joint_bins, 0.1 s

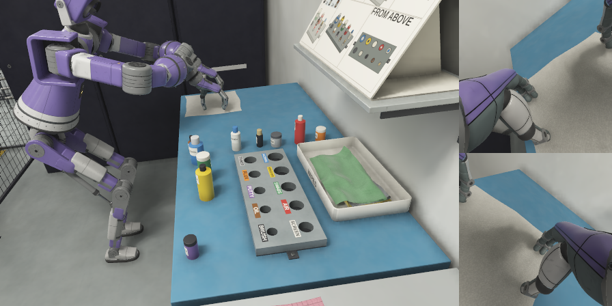R joints 111 34 -94 98 -137 69 -105, 599 -79 25, 1 0 -100, 100 0 1, 65, tips 15 7 124, 21 87 125, 4 87 125, -13 87 122. L joints 89 34 -64 99 33 -79 57, 599 109 24, 1 1 -100, -100 0 -1, 66, tips 15 -6 124, 21 -87 125, 4 -87 125, -13 -88 122. Torso joints 358. Base. Camera 562 -1422 597, 5 85 -52, 99 -11 -8

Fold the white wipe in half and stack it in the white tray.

128 128 128 128 128 128 128 174 128 128 128 128 128 128 128 128 128 128 128 128 128 128 128 128 128 128 128 176 128 128 128 128 128 128 128 128 128 128 128 128 128 128 128 128
